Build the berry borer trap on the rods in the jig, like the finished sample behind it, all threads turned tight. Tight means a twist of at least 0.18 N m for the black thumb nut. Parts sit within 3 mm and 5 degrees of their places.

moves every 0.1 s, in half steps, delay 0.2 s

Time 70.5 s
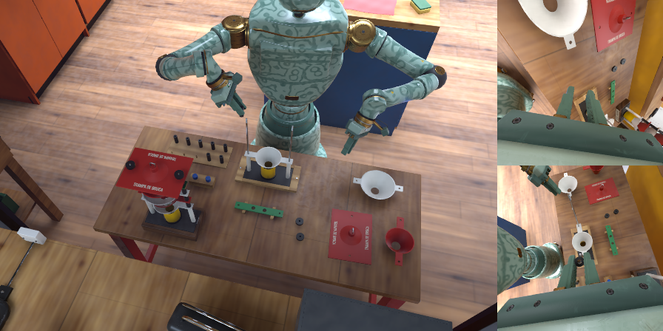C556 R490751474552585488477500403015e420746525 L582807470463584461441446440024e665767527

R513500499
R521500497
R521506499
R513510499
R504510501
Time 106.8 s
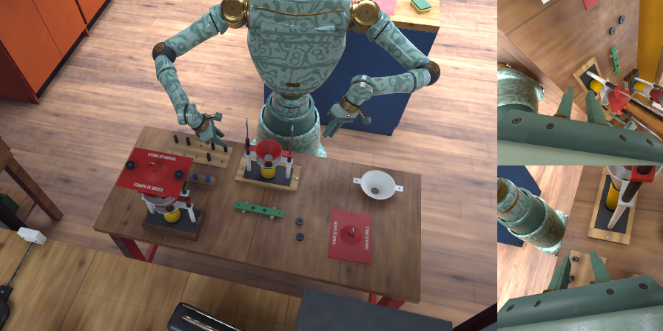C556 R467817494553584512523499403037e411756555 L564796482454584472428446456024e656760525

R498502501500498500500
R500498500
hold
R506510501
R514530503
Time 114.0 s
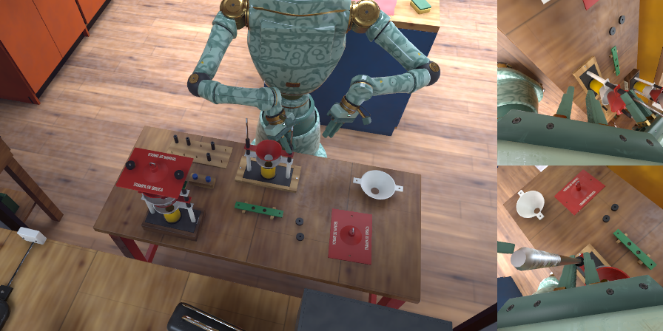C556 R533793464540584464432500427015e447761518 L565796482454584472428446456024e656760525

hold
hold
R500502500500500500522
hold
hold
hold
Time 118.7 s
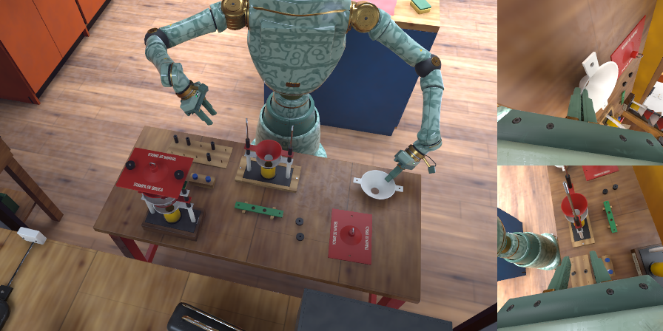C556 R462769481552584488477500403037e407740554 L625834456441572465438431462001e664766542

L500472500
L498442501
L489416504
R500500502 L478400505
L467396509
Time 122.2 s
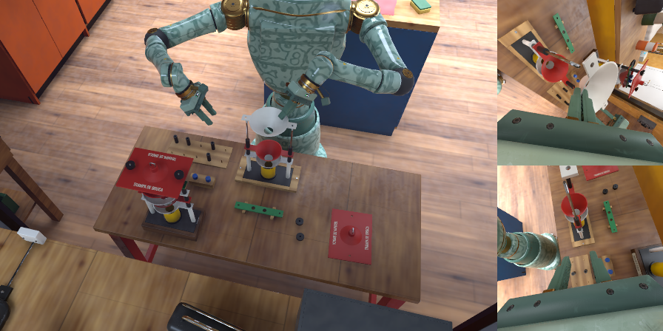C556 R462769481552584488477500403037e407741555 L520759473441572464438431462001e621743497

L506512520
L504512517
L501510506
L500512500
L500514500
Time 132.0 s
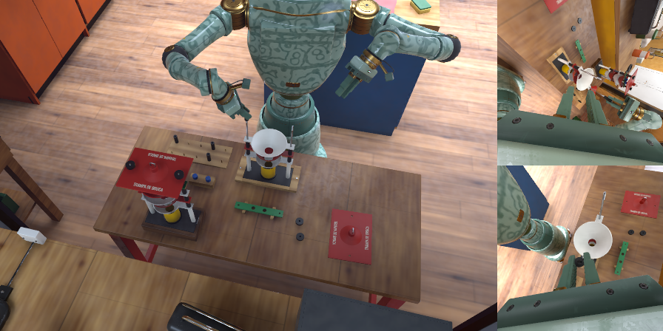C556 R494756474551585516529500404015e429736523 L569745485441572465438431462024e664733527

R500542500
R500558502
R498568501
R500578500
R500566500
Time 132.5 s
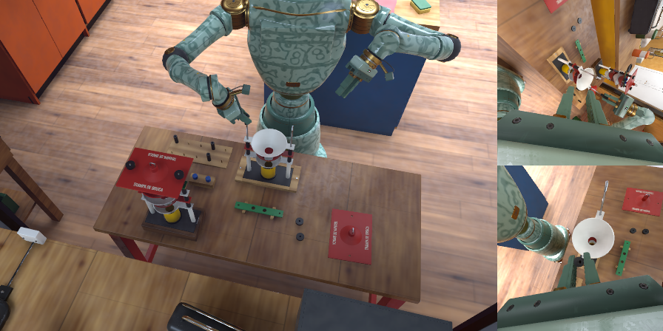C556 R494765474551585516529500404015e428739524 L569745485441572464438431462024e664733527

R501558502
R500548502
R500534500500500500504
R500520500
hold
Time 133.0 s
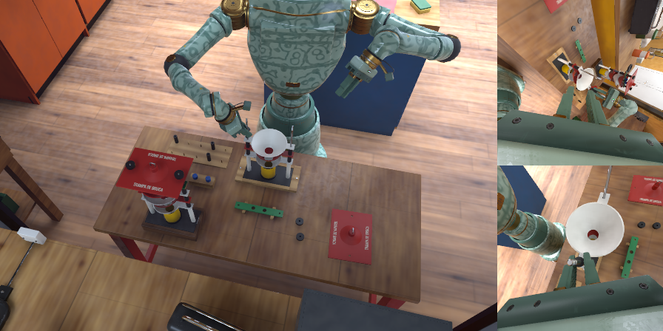C556 R494781474551585516529500404015e427748527 L569745485441572464438431462024e664733527

R500502500
hold
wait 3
R500498502500500500522
hold
hold
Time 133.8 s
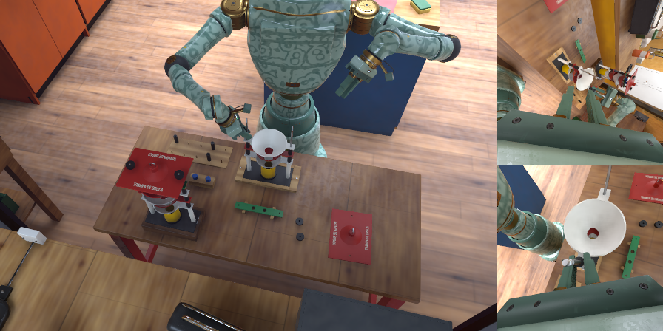C556 R494783474551585516529500404015e428749527 L569745485441572465438431462024e664733527

hold
R492490498
R477476492
R465468490
R463466489
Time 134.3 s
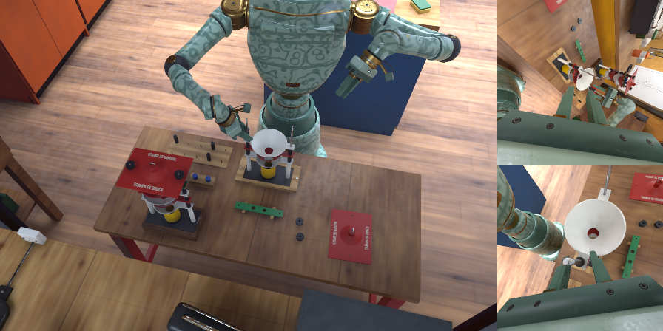C556 R494782474551585516529500404037e427749527 L569745485441572465438431462024e664733527

R473474494
R488488497
hold
hold
hold
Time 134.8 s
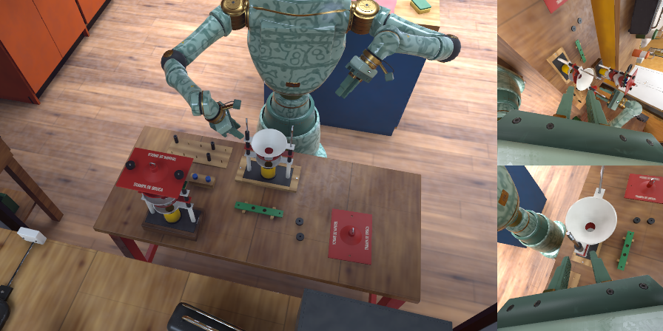C556 R487776472551585516529500404037e426744527 L569745485441572464438431462024e664733527

R498502501
R479526501500500498500
R435586507501498496500
R377656524e457536562
R337694554500500498500e446532582
R334678576500502502500e450524581
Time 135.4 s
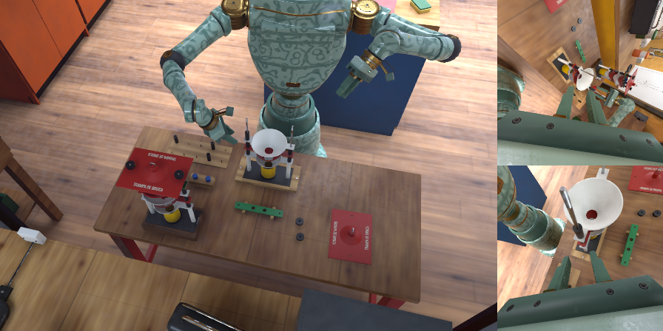C556 R477789472552584517530500405037e423746530 L569745485441572465438431462024e664733527

R377622569499502504500e465514560
R440554537
R486514509499500504500
R500500500
hold
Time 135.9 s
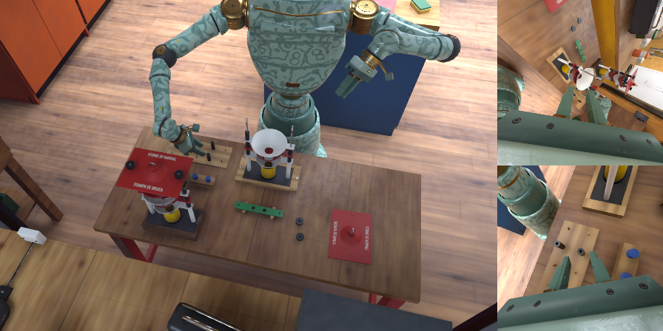C556 R447822486552584516529500404037e413752547 L569745485441572464438431462024e664733527

hold
R508514502
R518532504
R521542505498500500500
R519542505
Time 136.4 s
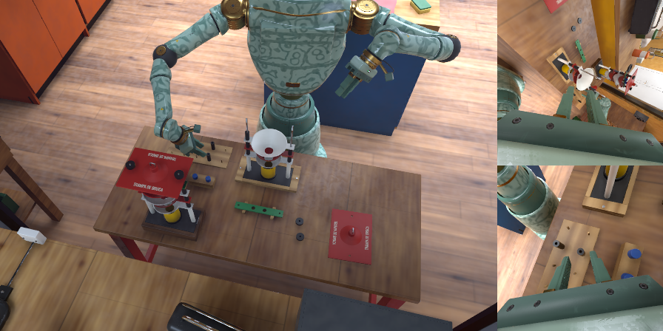C556 R448824486551585516529500404037e413753547 L569745485441572464438431462024e664733527

R517536506
R515532506
R510520502
R504508501
hold
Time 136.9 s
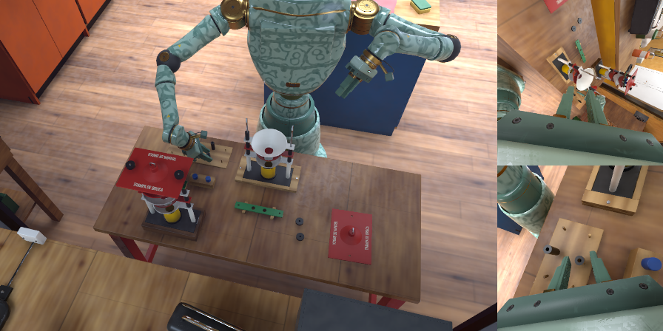C556 R453834487551584515529500404037e416758546 L569745485441572464438431462024e664733527

hold
R500498500500500500474
hold
hold
hold
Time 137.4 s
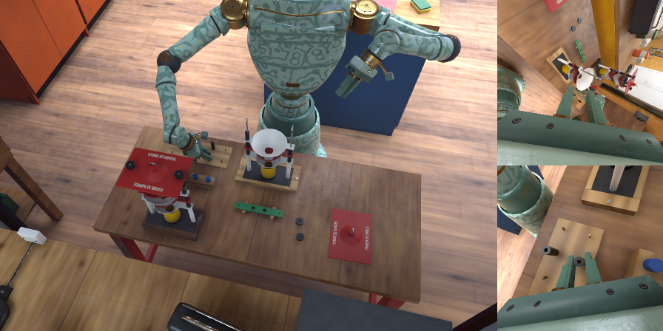C556 R453835487551584515529500404015e416758546 L569745485441572464438431462024e664733527

R500496500
R502476500500502500495
R502450500
R512422503500504500500
R525402506500508498500
R541398508500510498500
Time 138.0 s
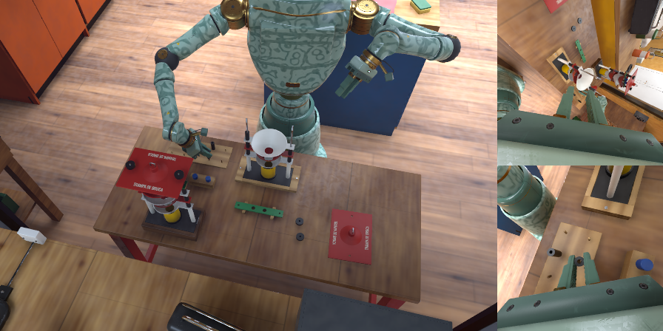C556 R453828487551585514528500404015e414756547 L569745485441572465438431462024e664733527

R555402511500512500500
R568408510502512500500
R574412507502512499500
R577416504500512498500
R580420501500512498500
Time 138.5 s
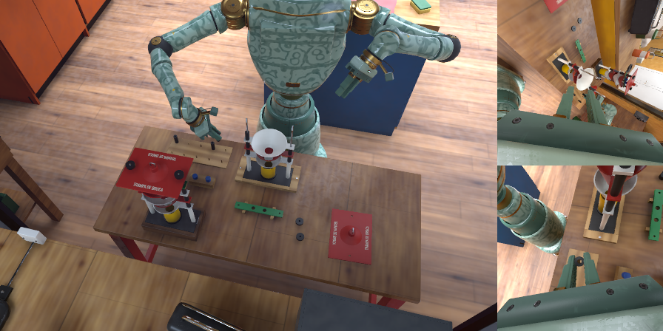C556 R467801489552585509518500402015e409747552 L569745485441572465438431462024e664733527

R583422497500514498500
R584424493500514498500
R586428485500514500500
R587430480500516500500
R587432471500516498500
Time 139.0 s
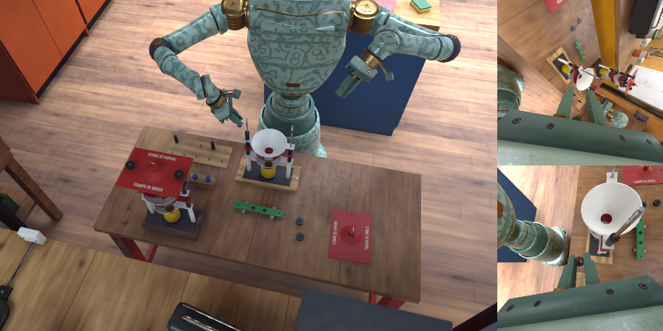C556 R489780488553585503505500400015e412744545 L569745485441572464438431462024e664733527

R586432465499516498500
R584436456498516500500
R582440450500518500500
R579444443500518500500
R576448438498516500500
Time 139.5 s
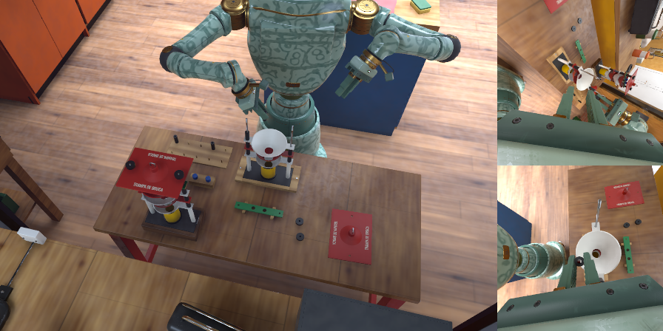C556 R512762479553585496491500400015e425739527 L569745485441572464438431462024e664733527

R563458443498514500500
R548470454498512500500
R525484473499508498500
R507494489
R499500498
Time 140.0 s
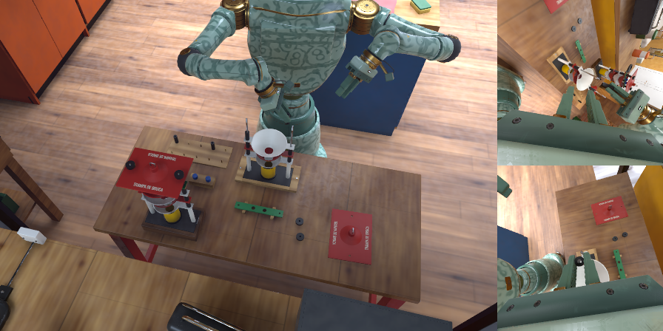C556 R529751465551585489478501402015e444730513 L569745484441572464438431462024e664733527

hold
hold
hold
R510498500
R521500499
R521506499
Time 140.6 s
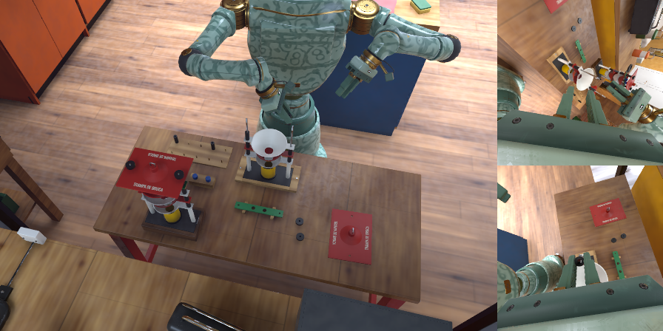C556 R529751465552585488477501403015e445730512 L569745485441572464438431462024e664733527

R512510501
R504510501
R500510502
R500512502
R500514500
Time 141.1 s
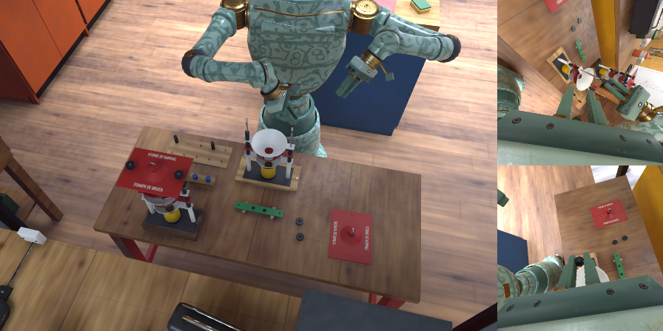C556 R533753464552585488477500403015e448731511 L569745485441572465438431462024e664733527

R500510500
hold
hold
hold
R500520500
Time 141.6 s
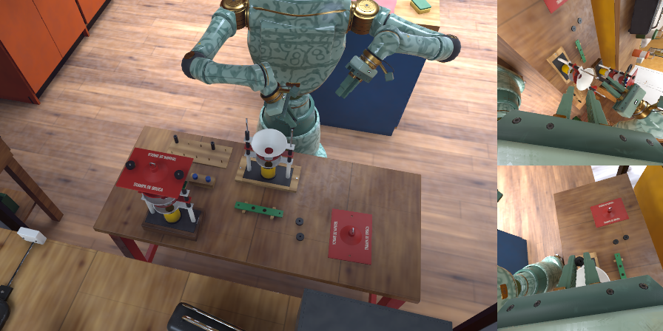C556 R533756464552585488477501403015e447733511 L569745485441572464438431462024e664733527

R500544500
R500558500
R498570501
R500590500
R500572498
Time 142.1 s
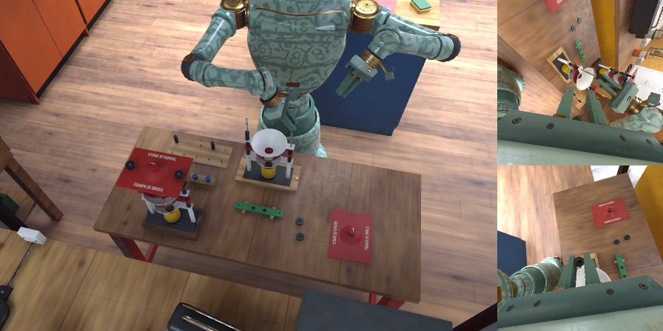C556 R533763465553584488477500403015e446736512 L569745485441572464438431462024e664733527

R500554502
R500546502
R498534500
R498522500
R500510500
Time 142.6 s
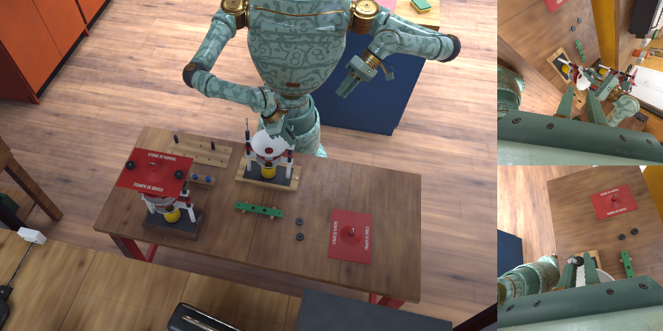C556 R533781464552584488477501403015e446746513 L569745485441572464438431462024e664733527

hold
hold
R500500500500500500522
hold
R500498502
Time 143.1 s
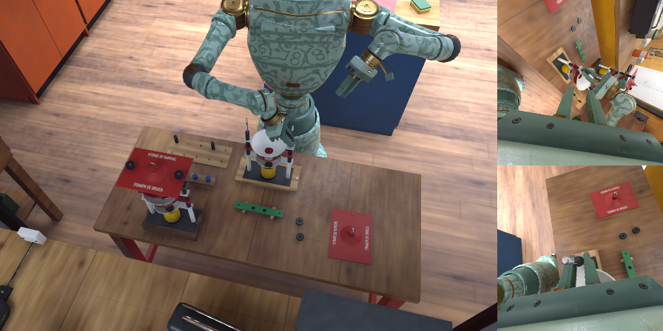C556 R533783464552584488477501403017e446748514 L569745485441572464438431462024e664733527

hold
R498496501
R483482504
R465466508
R445454514
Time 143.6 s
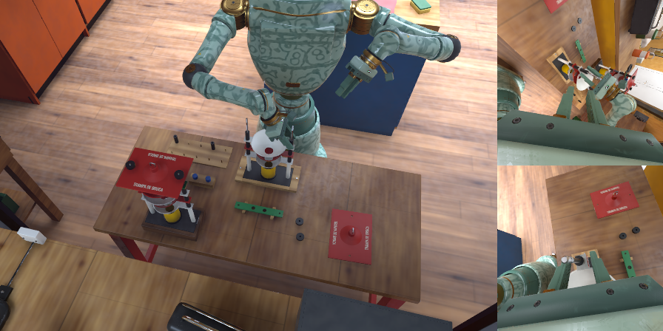C556 R533782464552585488477501403037e446748514 L569745485441572465438431462024e664733527

R430452518
R417454521
R408458523
R404464524
R403466526
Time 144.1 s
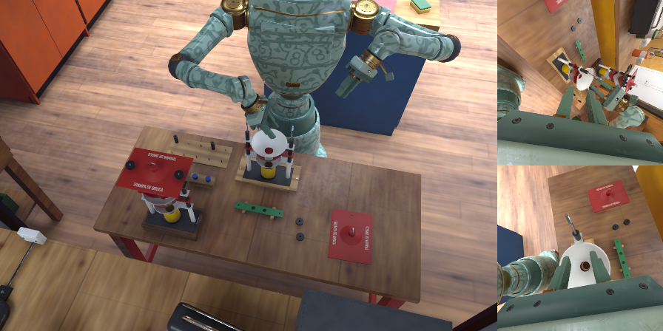C556 R515771468552584488477500403037e433742520 L569745485441572465438431462024e664733527

R401470526
R401474526
R401476526
R399478525
R401480526
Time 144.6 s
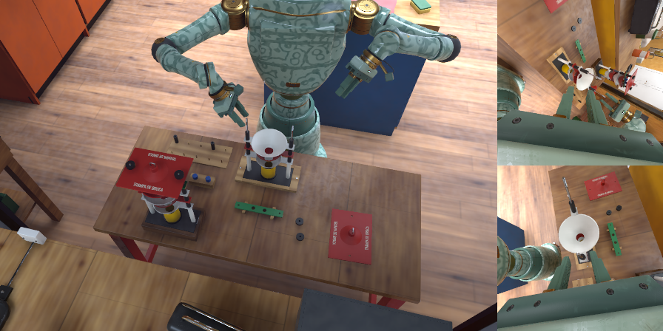C556 R488763475552584488477500403037e417737536 L569745485441572465438431462024e664733527

R404482524
R421486520
R443492515
R470496507
hold
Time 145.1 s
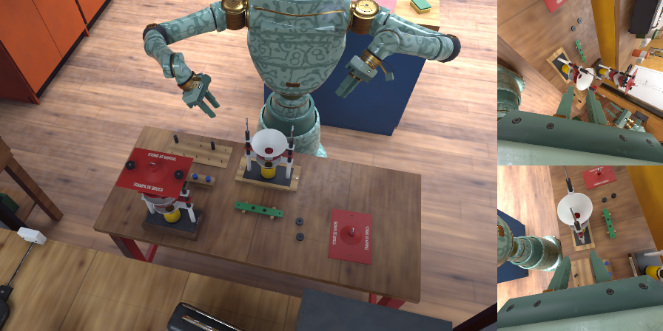C556 R464758480553584488477500403037e408733551 L569745485441572464438431462024e664733527

hold
hold
hold
hold
B500495497
B500487493
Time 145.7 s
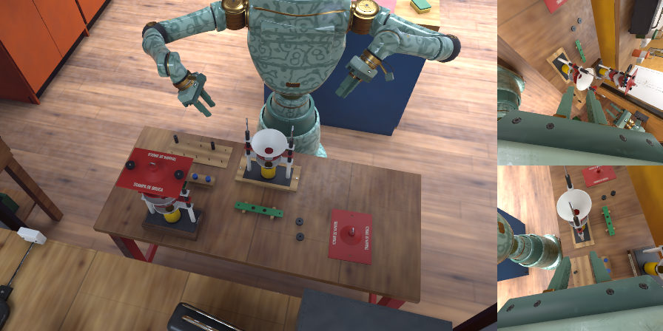C556 R462758481552584488477501403037e407733553 L569745485441572464438431462024e664733527

B500478489
B499470484
B499462479
B499456476
B499451474
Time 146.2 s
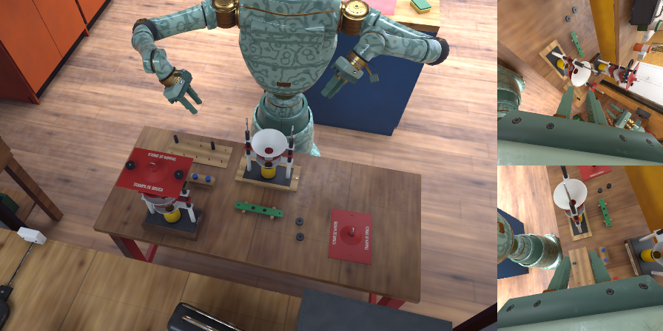C556 R447758485552585486473501404037e397733558 L554745485439572467437431465024e654733524

B499447472
B498444470
B498443469
R499498504 B498444469
B499446470
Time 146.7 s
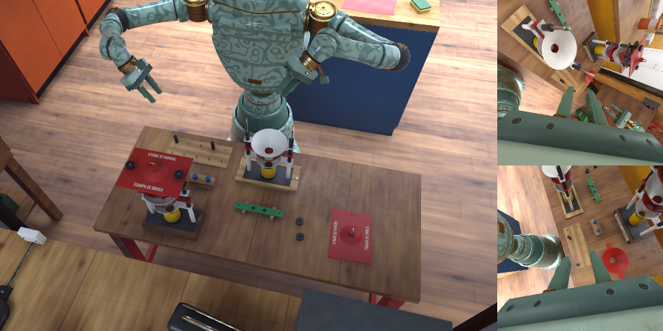C556 R408758500550584481463501407037e368733577 L514745488436572474433431471024e619733517

B499450473
B499455476
B499460479
B499468483
B500476487
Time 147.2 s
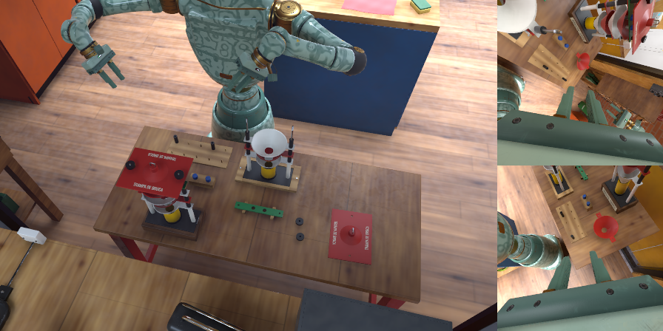C556 R372758518548584476454501411037e339733600 L476745495434573480431431478024e582733513

B500485491
hold
hold
hold
hold
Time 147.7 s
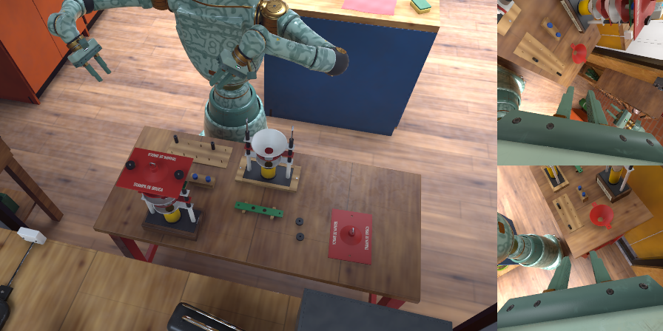C556 R360758525547584474451501413037e328733610 L464745499433573482430431481024e568733512

hold
L482522496500498500500
L468548488500496500500
L453572483500492500500
L443584480500490500500
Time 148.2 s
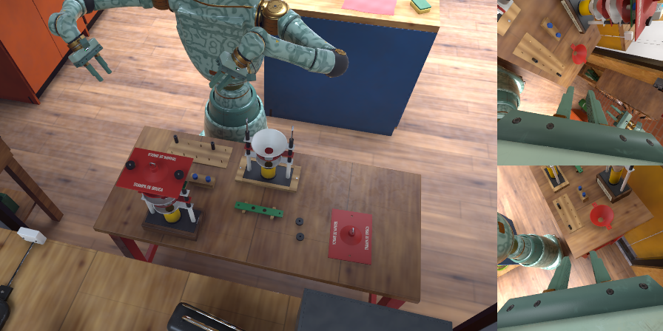C556 R361758525547584474451500413037e328733609 L462749498434572482430431480024e567734512

L439590481498490500500
L439590481498490500500
L439590479500490500500
L439590479500490502500
L437592479498490501500
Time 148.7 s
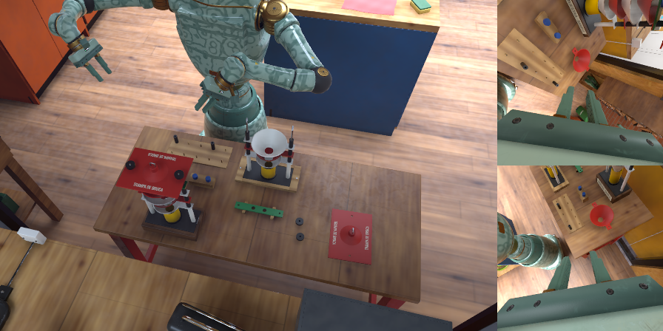C556 R361758525547584474451500413037e328733609 L446771492436573477432431475024e554747505

L437592479498490500500
L437590479500490500500
L439590479500490500500
L439590479498490500500
L439590479498490501500
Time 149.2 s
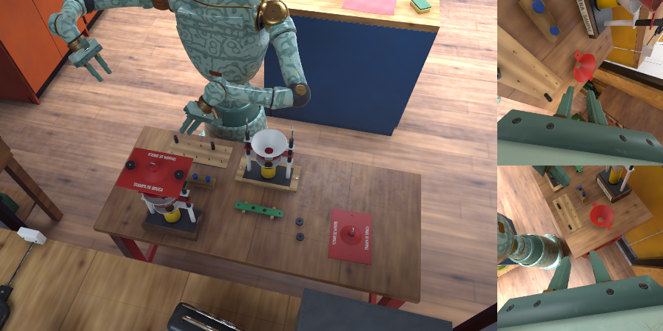C556 R361758525547584474451500413037e328733609 L429796487438573471434431468024e537763504

L439592479498490501500
L441588480498490500500
L453572483500492500500
L466552488500494500500
L483528492
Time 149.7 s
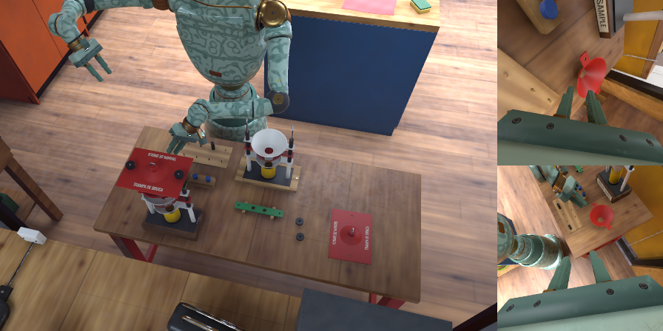C556 R361758525547584474451500413037e328733609 L412820482440573466437431464024e519776509

hold
hold
hold
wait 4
L491510494
L480522487
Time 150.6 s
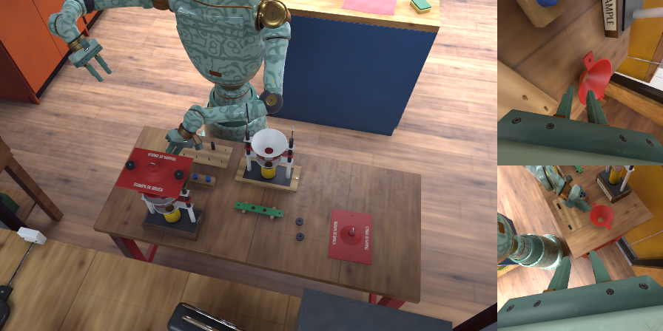C556 R361758525547584474451500413037e328733609 L409825480441573465438431462024e513779511

L477526486
L480526489
L484522490
L486518490
L491510494
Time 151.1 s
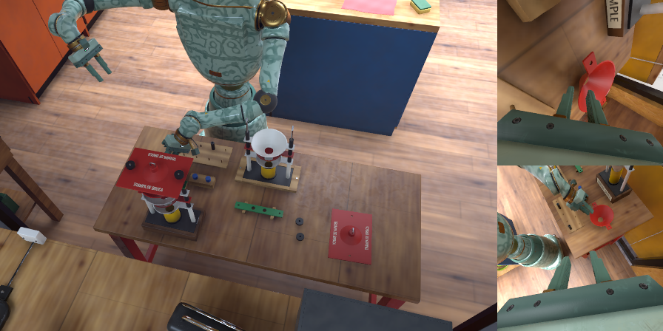C556 R360758525547584474451501413037e328733609 L405831477441573465438431462024e507779513

hold
hold
hold
L500498502500500502476
hold
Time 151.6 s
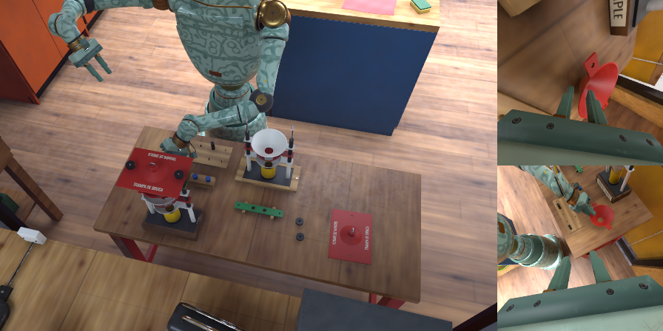C556 R361758525547584474451500413037e328733609 L403833476441573465438431462024e504779513

hold
hold
R500488502 L500484500
R500470502 L500458500
R499450504 L503428505500504500500
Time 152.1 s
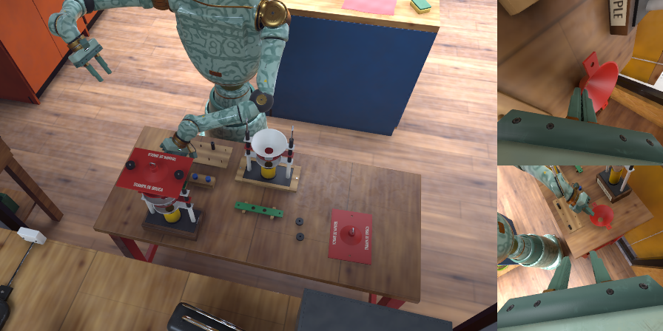C556 R361758525547584474451501413037e328733609 L403833476441572465438431462001e504779513

R497434503 L507408514500508500500
R497432503 L508394518500510500500
R499446504 L509390523500510500500
R499466504 L510390525500512500500
L512392528500512500500
